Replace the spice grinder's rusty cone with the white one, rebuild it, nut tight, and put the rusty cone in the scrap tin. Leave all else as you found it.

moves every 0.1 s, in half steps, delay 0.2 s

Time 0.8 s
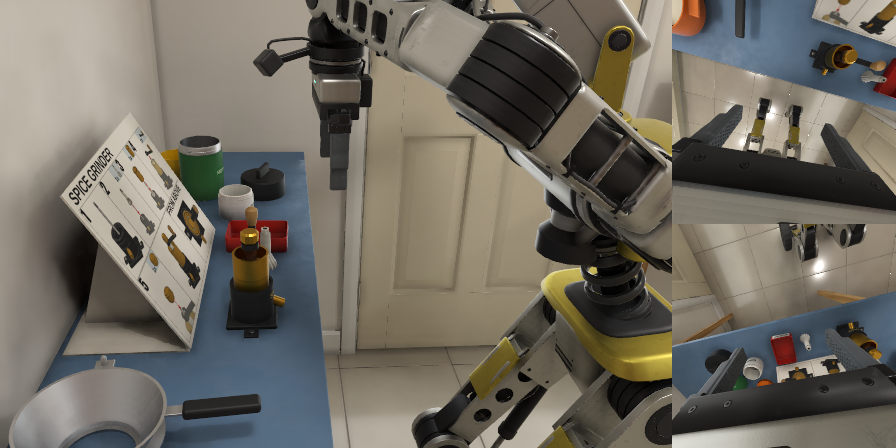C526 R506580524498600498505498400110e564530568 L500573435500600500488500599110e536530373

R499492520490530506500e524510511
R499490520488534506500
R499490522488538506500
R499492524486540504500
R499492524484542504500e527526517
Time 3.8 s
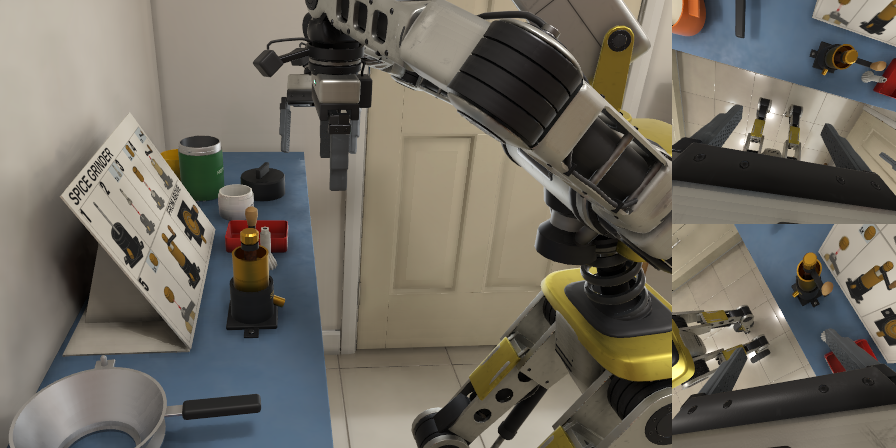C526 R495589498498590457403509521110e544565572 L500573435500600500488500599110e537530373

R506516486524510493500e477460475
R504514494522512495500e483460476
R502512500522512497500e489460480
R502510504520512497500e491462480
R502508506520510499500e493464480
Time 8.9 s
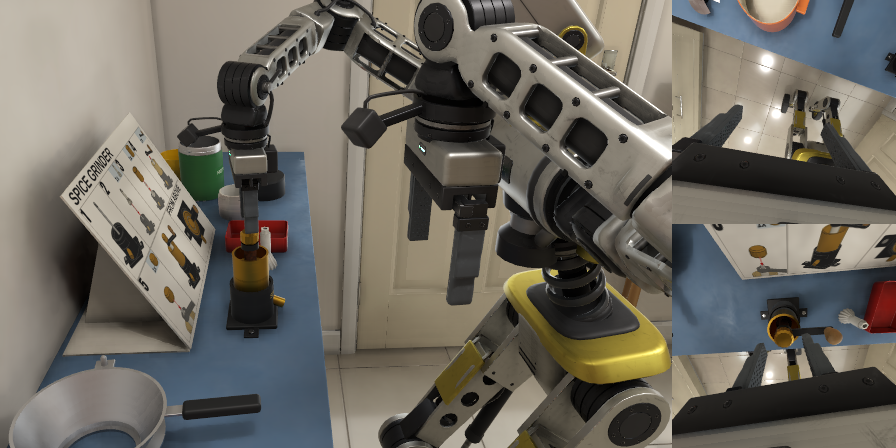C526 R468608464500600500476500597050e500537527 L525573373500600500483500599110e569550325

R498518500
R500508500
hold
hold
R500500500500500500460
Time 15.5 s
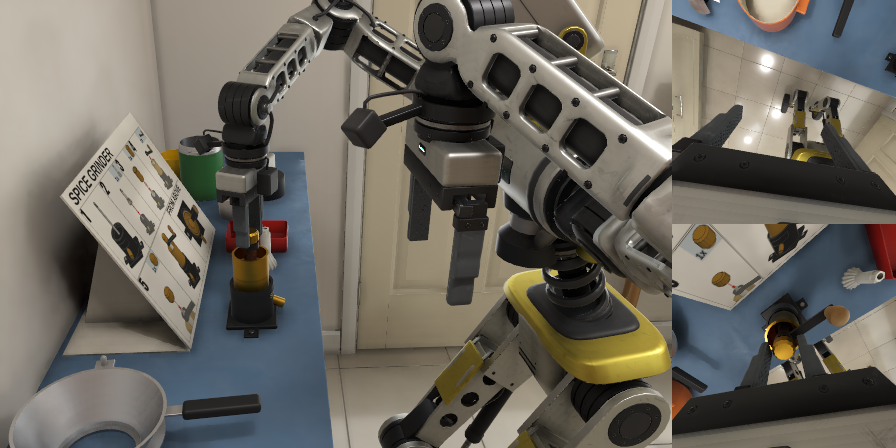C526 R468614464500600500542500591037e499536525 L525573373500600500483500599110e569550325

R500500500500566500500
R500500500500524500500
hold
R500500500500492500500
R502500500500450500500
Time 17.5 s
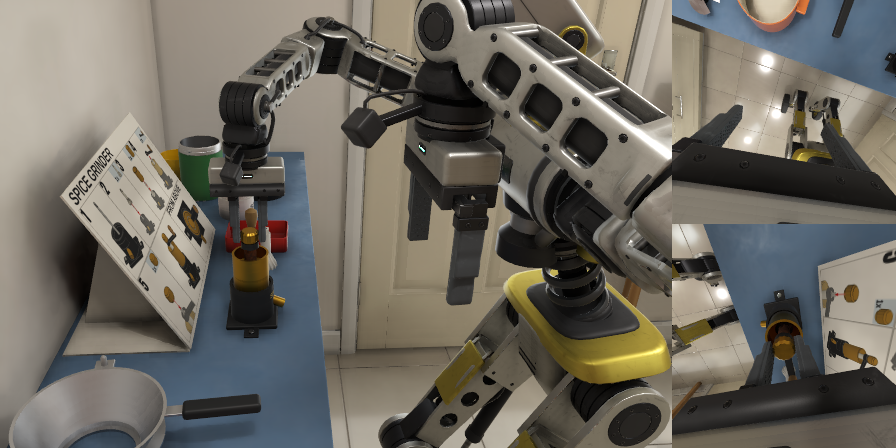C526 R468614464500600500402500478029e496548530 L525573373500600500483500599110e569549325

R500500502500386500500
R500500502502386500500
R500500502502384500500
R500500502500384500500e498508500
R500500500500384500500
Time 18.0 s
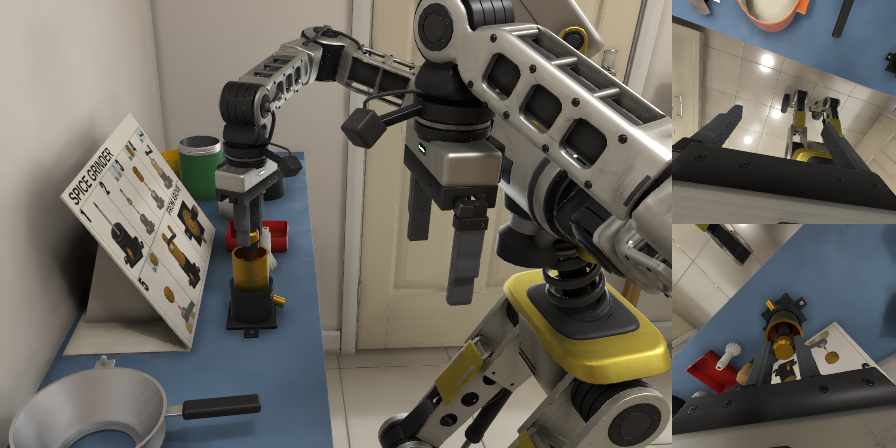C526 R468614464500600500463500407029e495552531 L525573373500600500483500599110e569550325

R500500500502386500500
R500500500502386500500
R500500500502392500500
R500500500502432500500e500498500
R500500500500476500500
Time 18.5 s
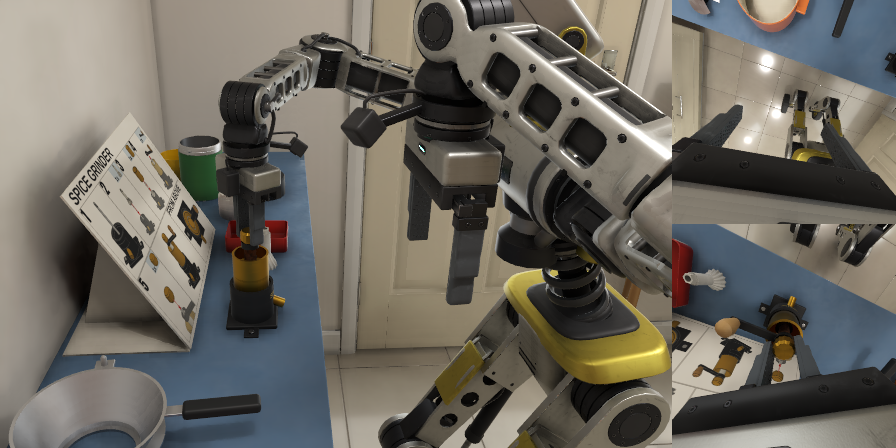C526 R468614464500600500572500431029e494556531 L525573373500600500483500599110e568550325

hold
hold
R500500500500500500510
R500500500500500500508
hold
hold
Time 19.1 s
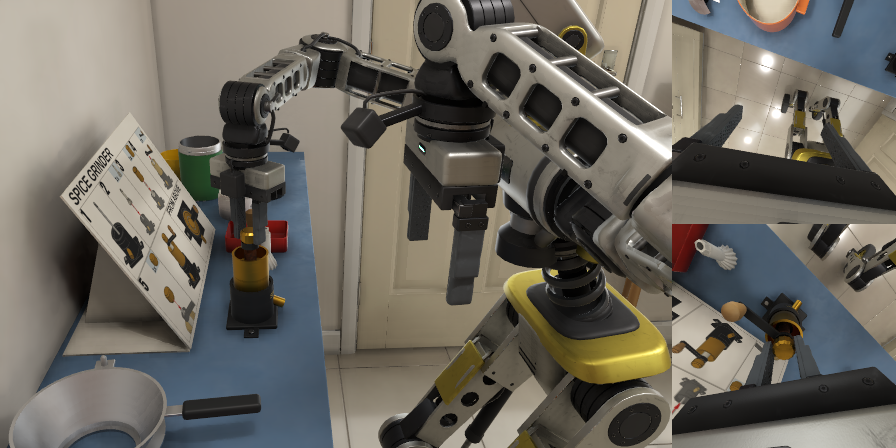C526 R468614464500600500585500447037e494556531 L525573373500600500483500599110e569549325

R500500500500508500500
R500500500500548500500
R500500500500592500500
R500500500500614500500
R500498500500618500500e502486496
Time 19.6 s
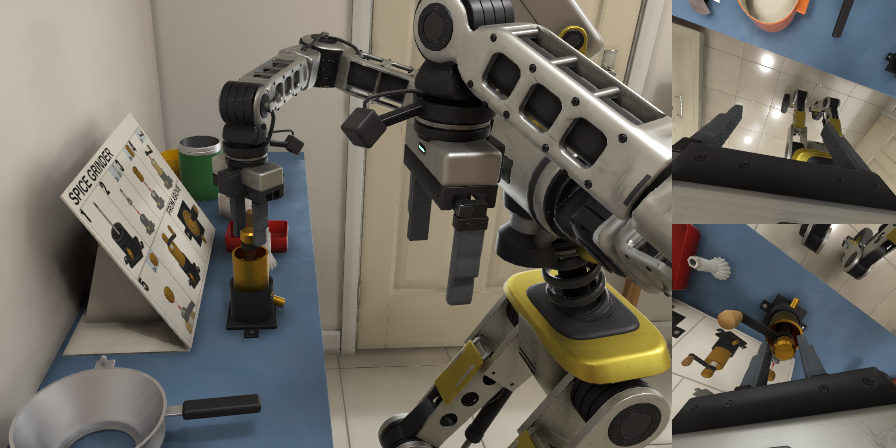C526 R468614464500600500569500428037e494556531 L525573373500600500483500599110e569550325

R500498500500618500500
R500500500500618500500
R500502500500618500500e502486494
R500500500500618500500
R500498500500618500500
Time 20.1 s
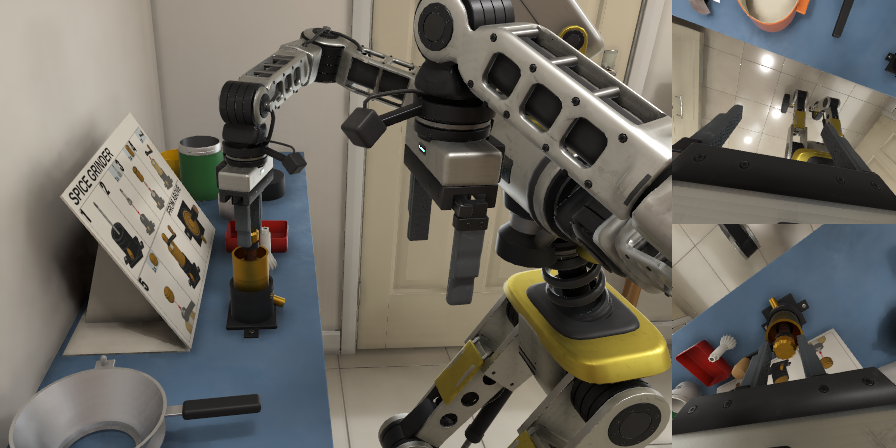C526 R468614464500600500466500406037e495553531 L525573373500600500483500599110e569549325

R500500500500618500500
R500500500500616500500e504482496
R500500500500616502500
R500500500500618502500
R500500500500618500500e506482496
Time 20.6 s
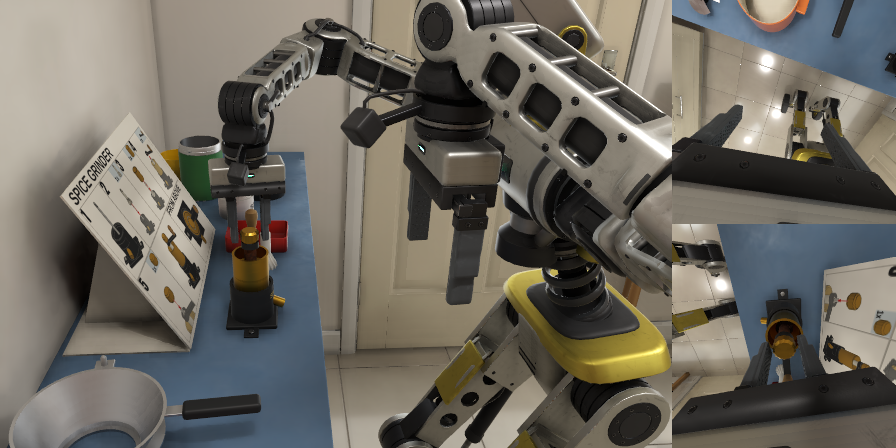C526 R468614464500600500401500488037e495549530 L525573373500600500483500599110e569549325

R500500500500618500500
R500500500500618500500
R500500500500618500500
R500500500500618500500e508476492
R500500500500616502500
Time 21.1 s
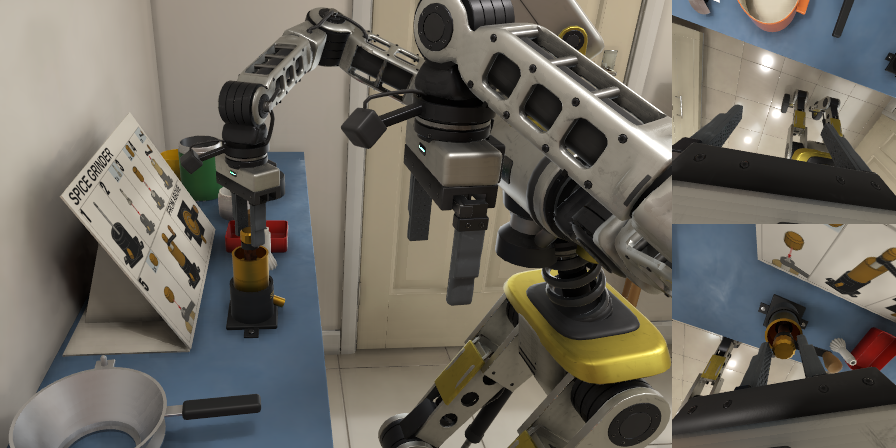C526 R468614464500600500445500583037e497544529 L525573373500600500483500599110e569550325

R500500500500616502500
R500500500500618500500
R500498500500618500500
R500500498500618500500e510472486
R500500500500618500500
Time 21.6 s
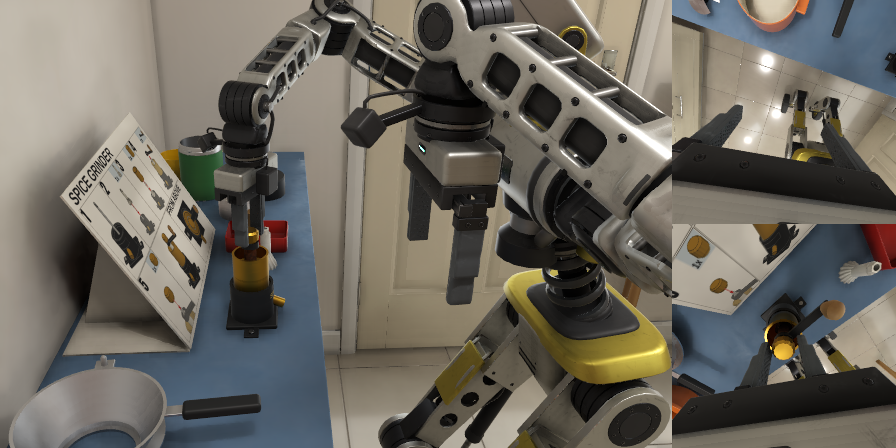C526 R468614464500600500550500587037e499539526 L525573373500600500483500599110e569550325

R500500500500618500500
R500500500500608500463
R500500500500568500500
hold
R500500500500504500500
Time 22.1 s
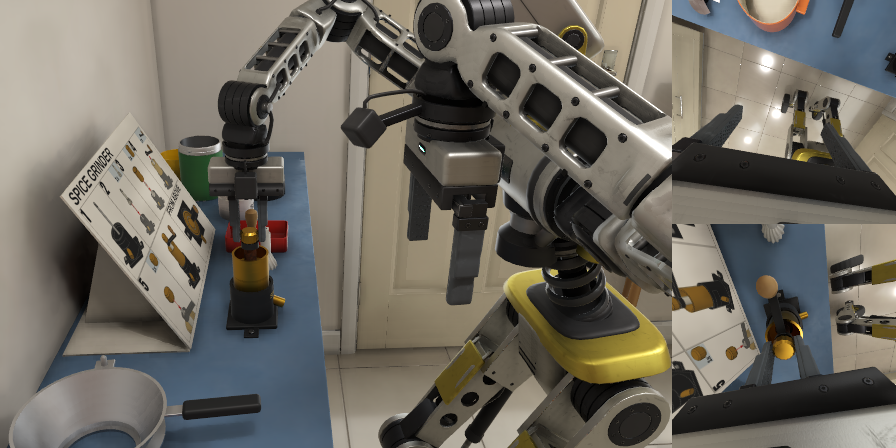C526 R468614464500600500600500502029e501532522 L525573373500600500483500599110e569549325

R500500500500492500500
R500500500500450500500
R500500500500406500500
R500500500500386500500e492520514
R500500500500382500500
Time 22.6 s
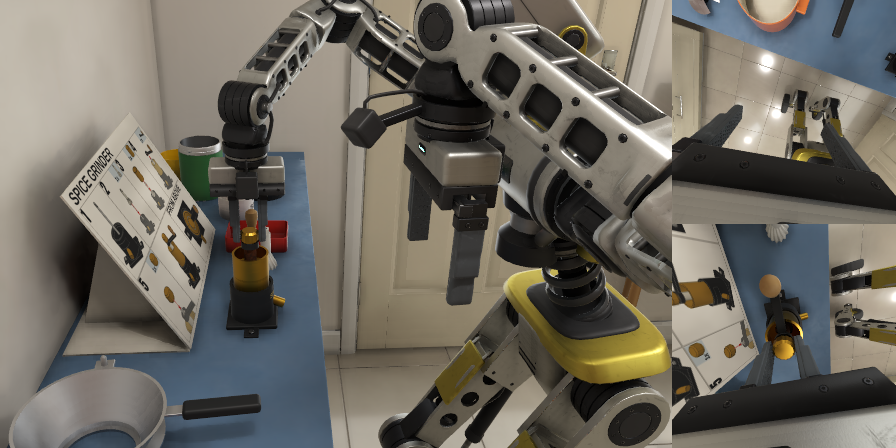C526 R468614464500600500598500522029e501533523 L525573373500600500483500599110e569549325

R500500500500382500500
R500500500500382500500
R500500500500384500500
R500500500500384498500
R500500500500382498500e494518506
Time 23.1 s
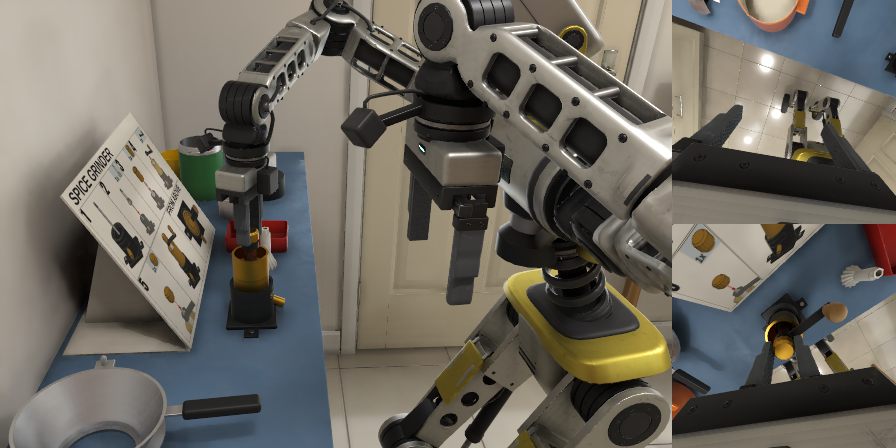C526 R468614464500600500524500597029e498539527 L525573373500600500483500599110e569549325

R500498500500382500500
R500500500500382500500
R500498500500382500500
R500498500500382500500e496512504
R500498500500382500500
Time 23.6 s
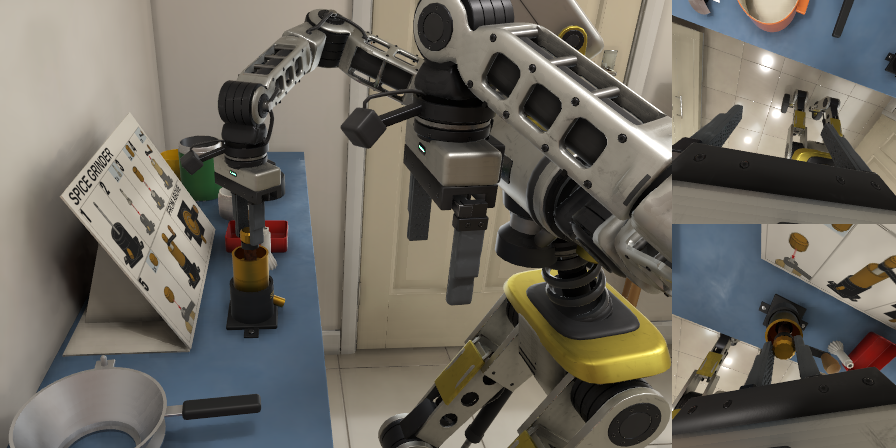C526 R468614464500600500432500573029e496545529 L525573373500600500483500599110e569550325

R500500500500382500500
R500498500500382500500
R500498500500382500500e498510502
R500498500500382500500
R500498500500382500500
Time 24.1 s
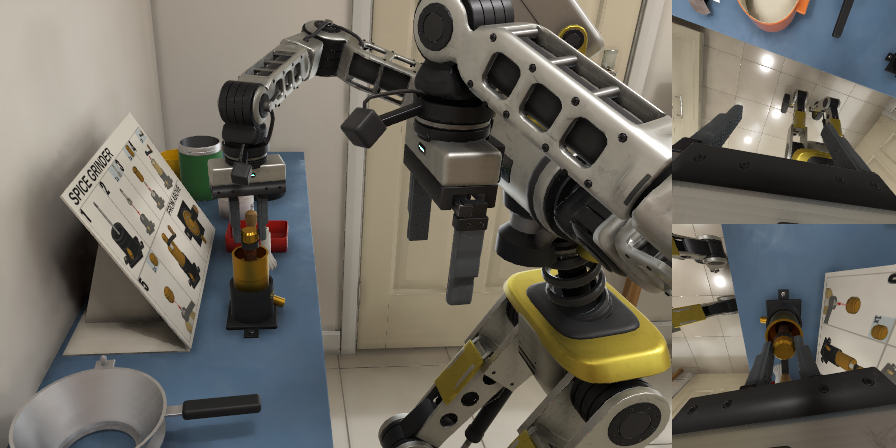C526 R468614464500600500408500461029e495550530 L525573373500600500483500599110e569549325

R500498500500382500500
R500498500500382500500e498508502
R500496500500382500500
R500496500500382500500
R500494500500384500500
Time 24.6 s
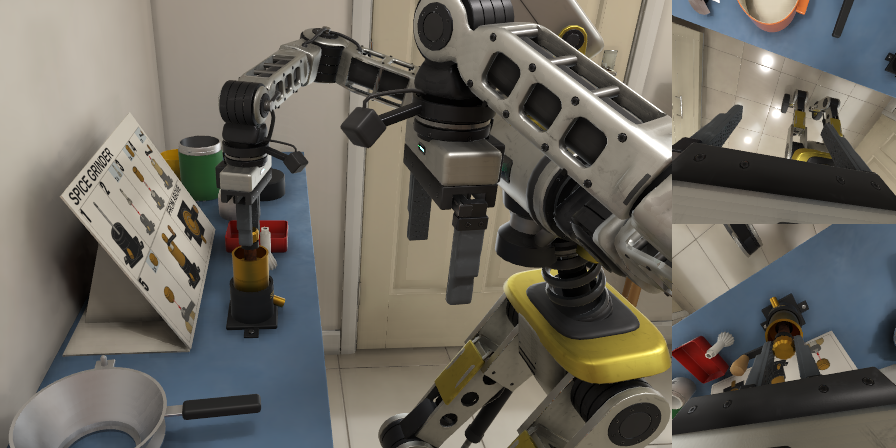C526 R468614464500600500493500400029e495553531 L525573373500600500483500599110e569549325

R500492500500384500500e500502500
R500492500500390500500
R500492500500430500500
hold
R500492500500496500500
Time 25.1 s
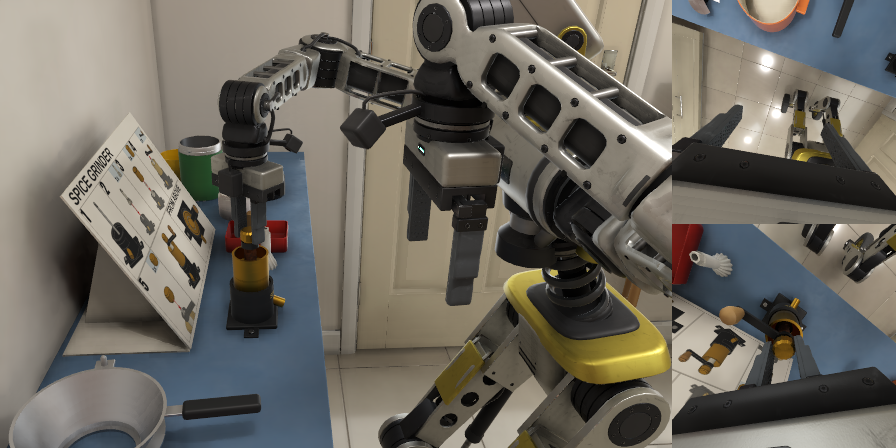C526 R468613464500600500582500443029e494556531 L525573373500600500483500599110e569550325

hold
hold
R500500500
hold
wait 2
R500500500500500500510
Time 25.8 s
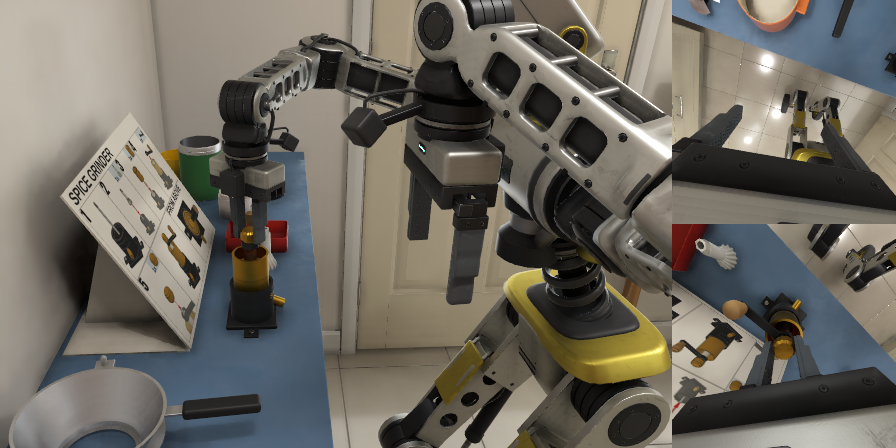C526 R468613464500600500585500447029e494556531 L525573373500600500483500599110e569549325

R500500500500500500508
R502500500500504500500
R502500500500540500500
R500498502500586500500
R500498502500610500500
R500502500500616500500e502486496
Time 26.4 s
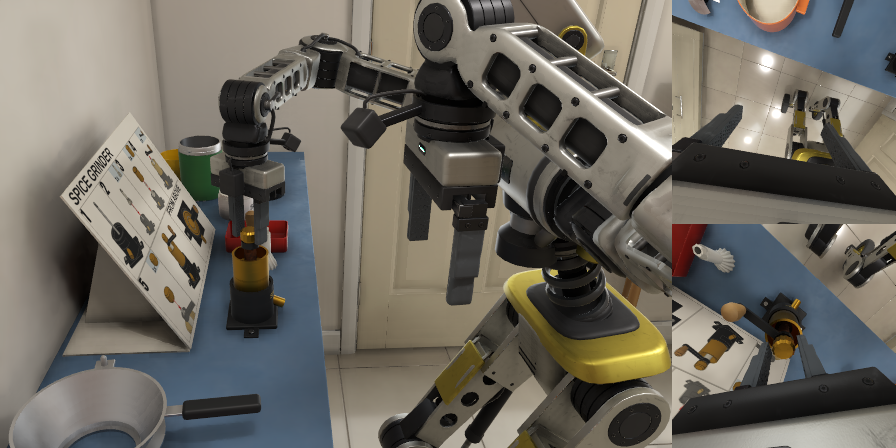C526 R468613464500600500578500437037e494556531 L525573373500600500483500599110e569550325

R500502500500618500500
R500500500500618500500
R500500500500618500500e504486500
R500500500500618500500
R502500500500618500500
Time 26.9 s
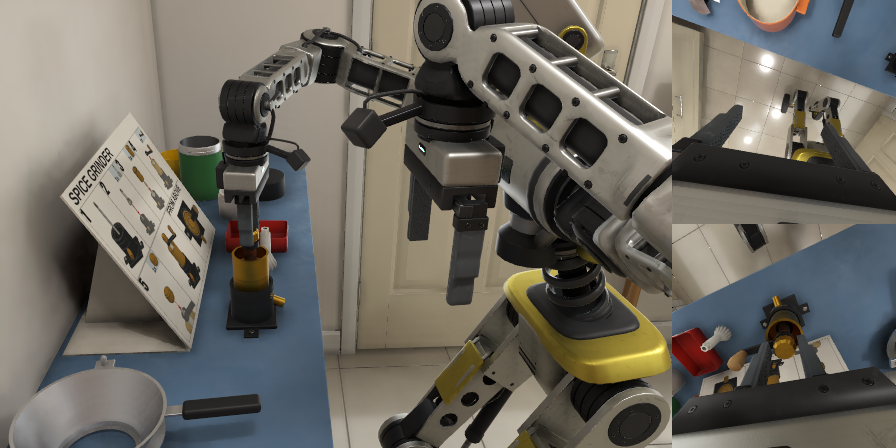C526 R468613464500600500482500402037e495553531 L525573373500600500483500599110e569550325

R500500500500618500500e504484498
R500500500500618500500
R500500500500618500500
R500500500500618502500e506480496
R500500500500618502500
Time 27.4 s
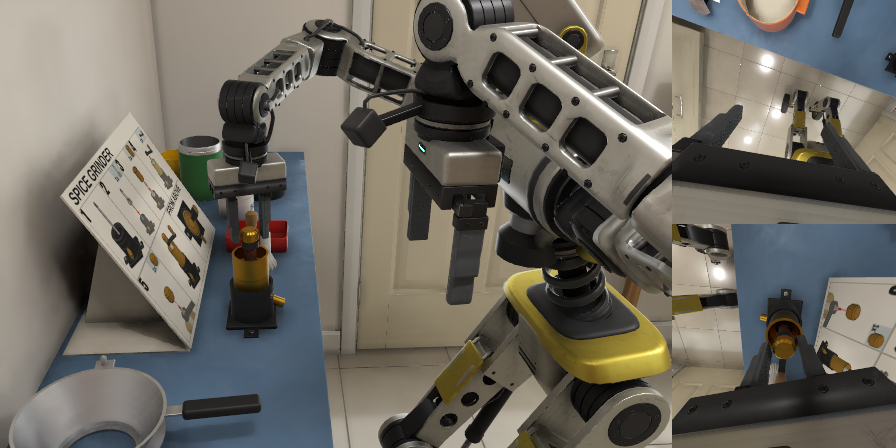C526 R468613464500600500404500473037e495549530 L525573373500600500483500599110e569549325

R500498500500616500500
R500500500500616500500
R500500500500618500500e506480494
R500500500500618500500
R500498500500618502500
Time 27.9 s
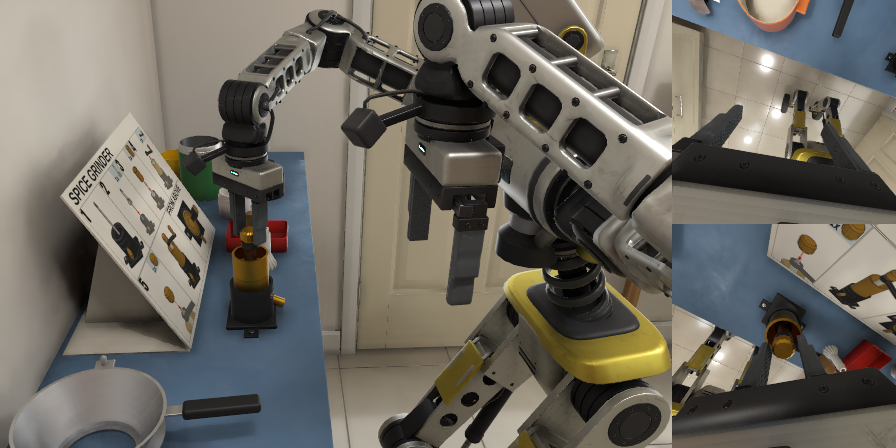C526 R468613464500600500432500573037e497545529 L525573373500600500483500599110e569550325

R500500500500618502500
R500500500500618500500e508476490
R500500500498616500500
R500500500500616500500
R500500500500618500500
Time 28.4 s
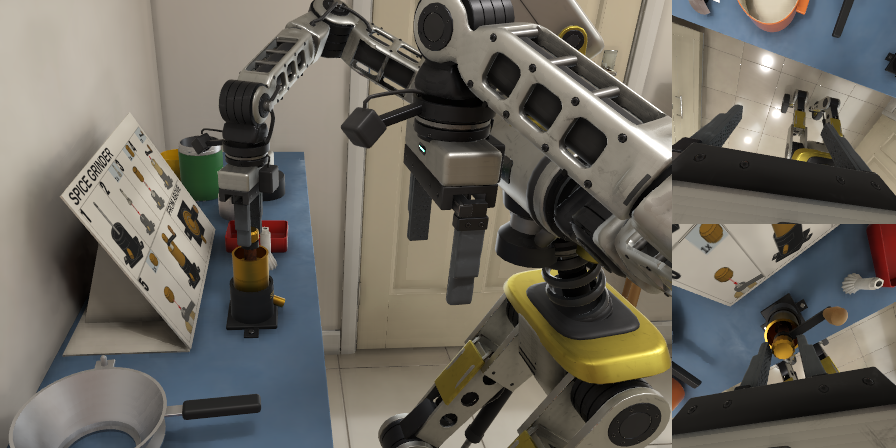C526 R468613464500600500536500593037e498539527 L525573373500600500483500599110e569549325

R500500498500618500500e512472484
R500500500500614500463
R500498500500578500500
R500500500500532500500
hold
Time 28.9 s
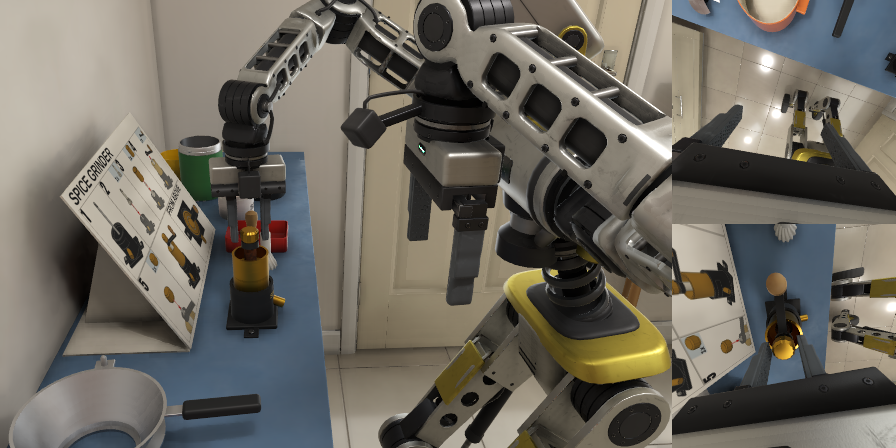C526 R468613464500600500598500521037e501533523 L525573373500600500483500599110e569550325

R502500500500496500500
R502500500500458500500
R502498500500412500500
R502498500500388500500
R502498500500382500500
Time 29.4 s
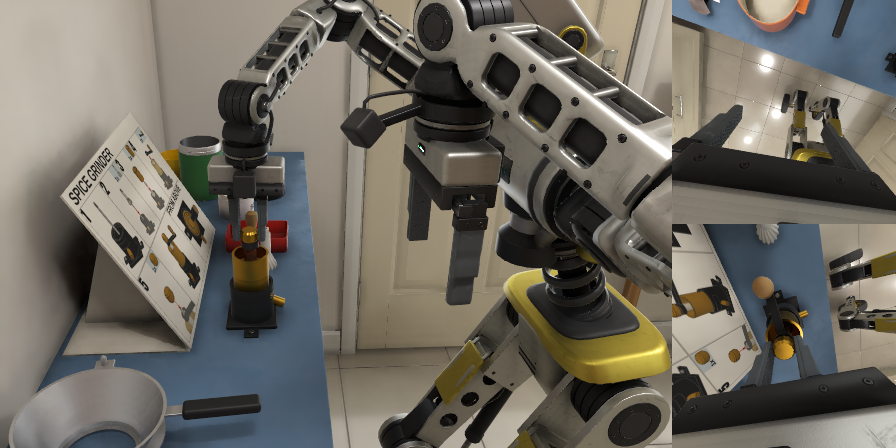C526 R468613464500600500600500509029e501533523 L525573373500600500483500599110e569549325

R502498500500382500500
R502498500500382500500e492520508
R502498500500380500500
R502498500500380500500
R502498500500380500500
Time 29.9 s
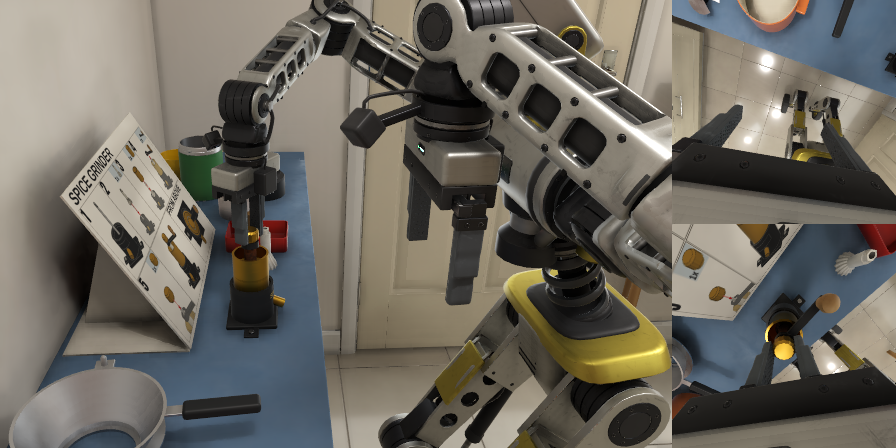C526 R468613464500600500540500592029e498539527 L525573373500600500483500599110e569549325

R502498500500380500500e496514506
R502498502502380500500
R502498502502382500500
R502498502500382500500
R502498502500380500500
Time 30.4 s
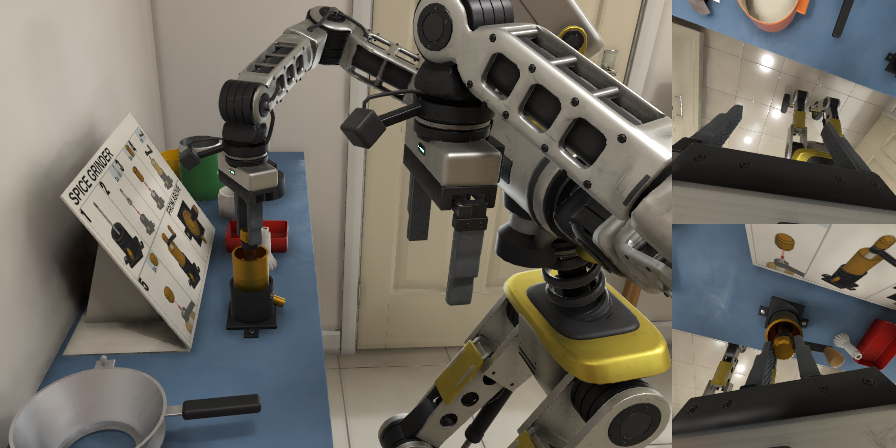C526 R468613464500600500436500576029e497544529 L525573373500600500483500599110e569550325

R502498502502380500500e496512502
R502498502502382500500
R502498502502382500500
R500498502500380500500
R500498502500380500500e498510502
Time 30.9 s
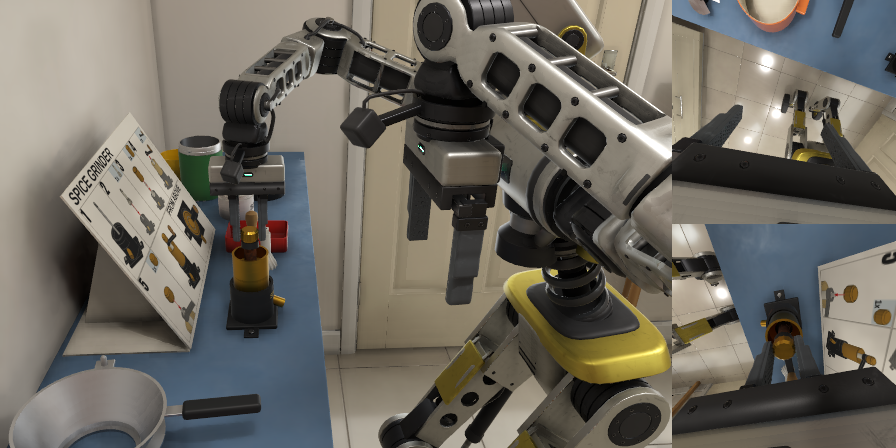C526 R468613464500600500403500477029e495549530 L525573373500600500483500599110e569549325

R500498502502382500500
R500498502502382500500
R500496502500382500500
R500496502500382500500e498508500
R500494500502382500500
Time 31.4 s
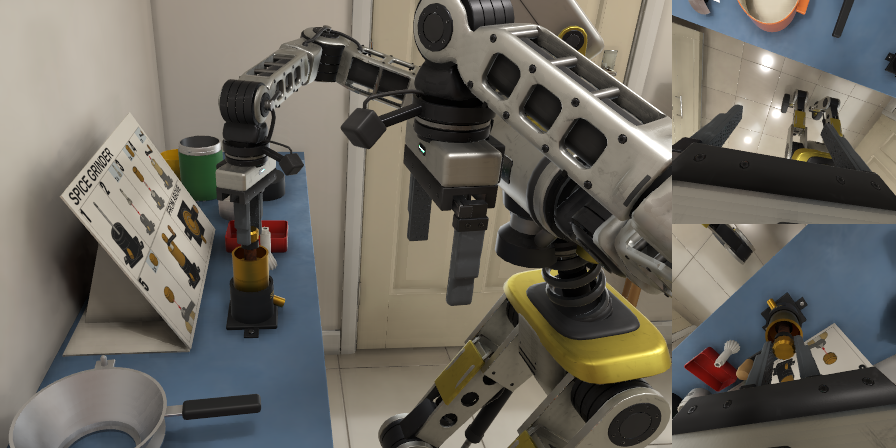C526 R468613464500600500478500403029e495553531 L525573373500600500483500599110e569550325

R500494500502382500500
R500492500500386500500
R500492500500422500500
R500492500500468500500
hold
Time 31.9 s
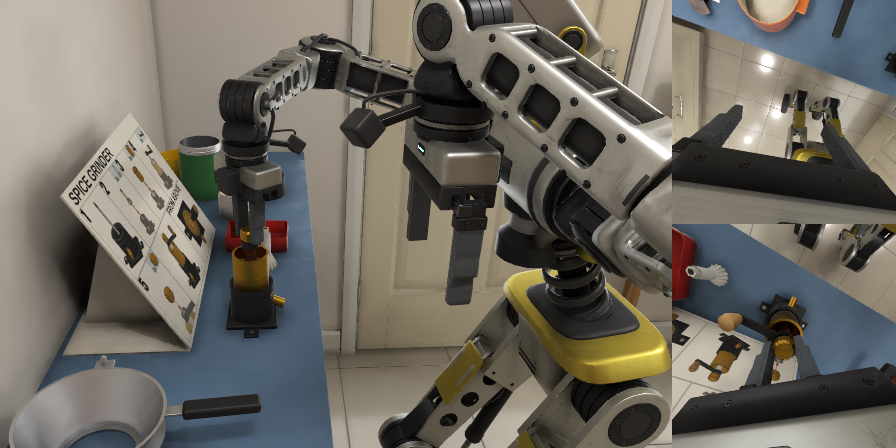C526 R468613464500600500576500436029e494557531 L525573373500600500483500599110e569550325

hold
R500500500500500500500
hold
hold
hold
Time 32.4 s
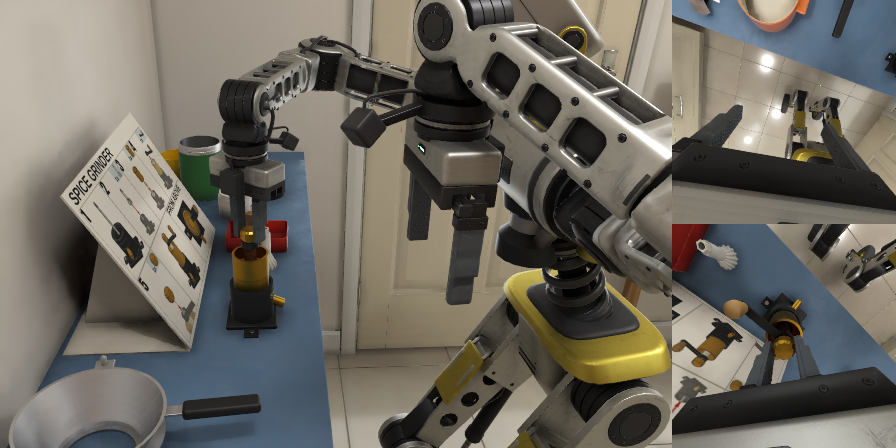C526 R468613464500600500585500447029e494557531 L525573373500600500483500599110e569549325

R500500500500500500510
R500500500500500500508
R502500500
R502500500500532500500
R500498500500580500500
R500498502500608500500
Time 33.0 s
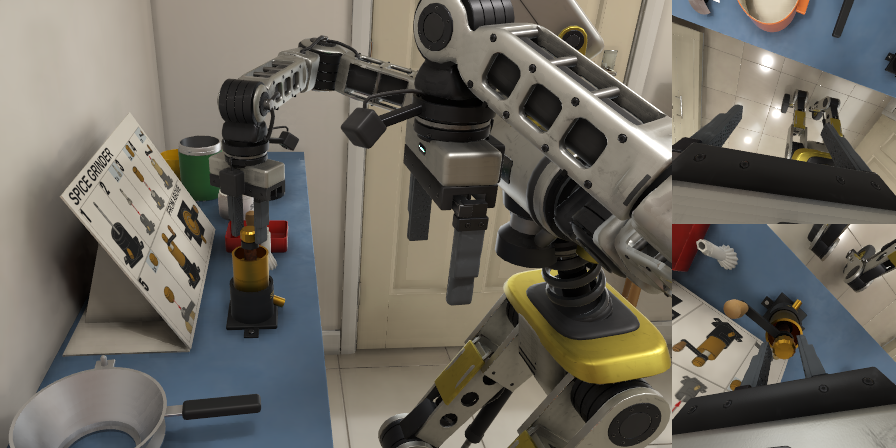C526 R468613464500600500585500447037e494557531 L525573373500600500483500599110e569550325

R500500500500616500500e502488498
R500502500500618500500
R500502500500618500500
R500500500500618500500e504484500
R500500500500616500500
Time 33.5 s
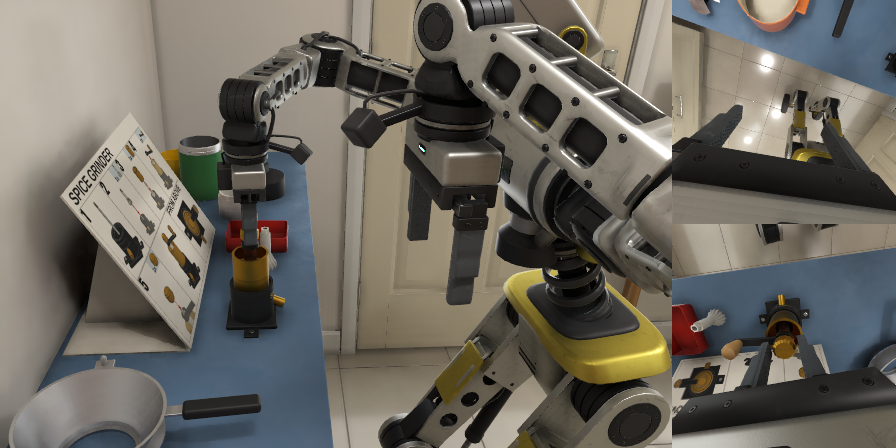C526 R468613464500600500508500400037e494555531 L525573373500600500483500599110e569550325

R500500500500616500500
R500500500500618500500
R500500500500618500500e504484498
R500500500500618500500
R500500500500618502500
